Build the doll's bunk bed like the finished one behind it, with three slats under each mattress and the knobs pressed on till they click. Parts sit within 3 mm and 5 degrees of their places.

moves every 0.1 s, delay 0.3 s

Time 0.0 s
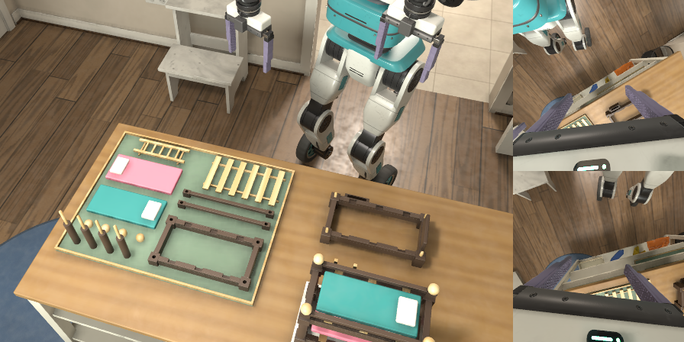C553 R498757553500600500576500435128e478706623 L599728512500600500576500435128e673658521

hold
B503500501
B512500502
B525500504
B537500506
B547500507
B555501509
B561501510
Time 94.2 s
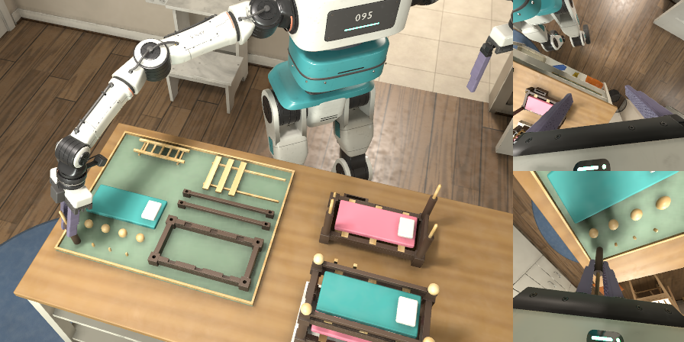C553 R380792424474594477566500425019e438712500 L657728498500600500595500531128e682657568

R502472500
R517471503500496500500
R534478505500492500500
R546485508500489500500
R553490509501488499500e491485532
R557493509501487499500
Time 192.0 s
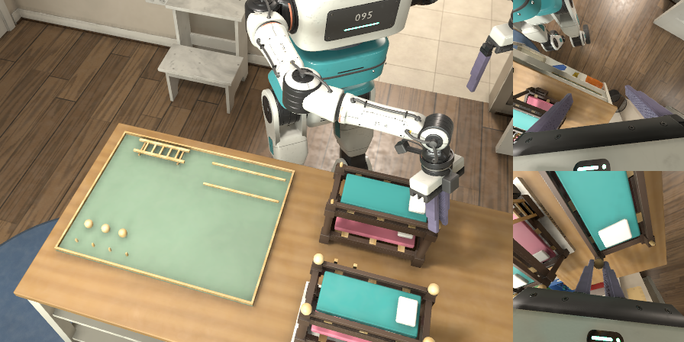C553 R611760409522594473577500563022e529700461 L657728498500600500595500531128e682657568

R500499500
R500498500501500501500
hold
hold
hold
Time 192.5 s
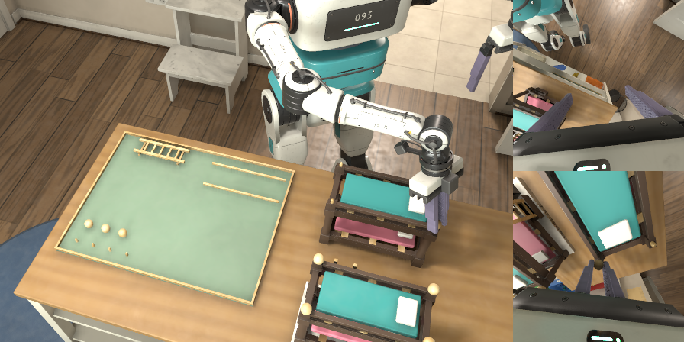C553 R611761409522594473577500563022e529701461 L657729498500600500595500531128e682657568

hold
hold
R499499501500500500511
hold
hold
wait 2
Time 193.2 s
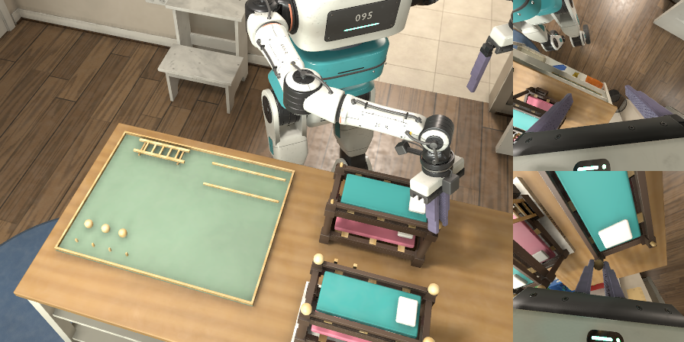C553 R611761409522594474577500563022e529701461 L657728498500600500595500531128e682657568

hold
hold
hold
R496487500500501500500
R489475501500502500500
R472474503501506500500
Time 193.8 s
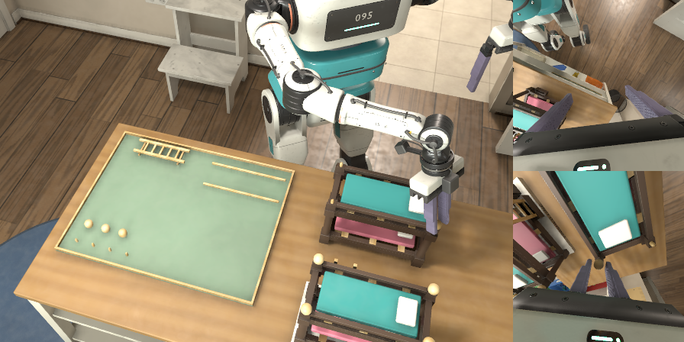C553 R611761409522594473577500563033e529700461 L657728498500600500595500531128e682657568

R456481504501509501503
R446490504501511501500e452491495
R444497505502512501500e451494498
R443502506502512501500e451498501
R443504506502511501500e453499504
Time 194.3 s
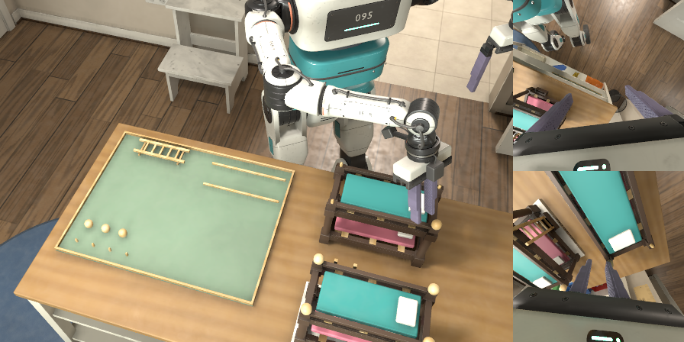C553 R597750410519594472583500555034e518696459 L657728498500600500595500531128e682657568

R442506506502511501500
R443508506502512501500
R444510506502512501500
R444510507502511501500
R444510506502511501500
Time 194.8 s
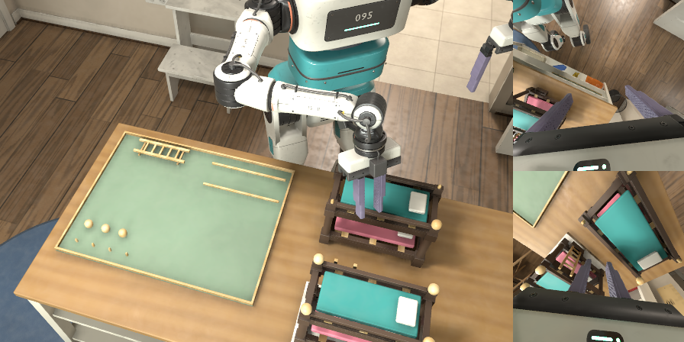C553 R566752413512595470593500536036e491694460 L657729498500600500595500531128e682657568

R445511506502512501500e461504520
R445512506502512501500e465503521
R445512506502511501500e465504524
R445512506502511500500
R445512506502511500500
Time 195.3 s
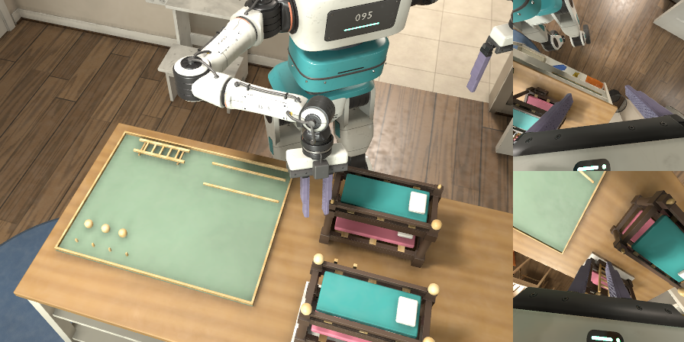C553 R536757417505596471599500515036e468698469 L657728498500600500595500531128e682657568

R445513506502511500500
R446513506502511501500
R446514506502511501500
R446514506502511500500
R446515506501512500500
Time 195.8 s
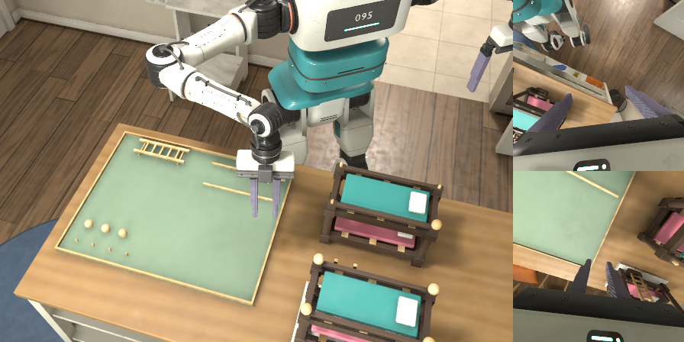C553 R506764420499597474600499494036e450702483 L657728498500600500595500531128e682657568

R446515506501512500500
R446515506502511500500
R446515506502511500500
R447516507501511500500
R447516506501511500500
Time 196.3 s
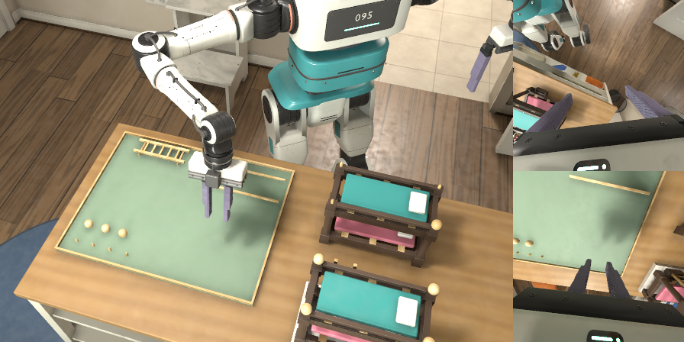C553 R476772423494597478596499473036e439705499 L657728498500600500595500531128e682657568

R447516506501511500500
R447517506501511500500
R447518506501511500500
R447518506501511500500
R448519506501511500500
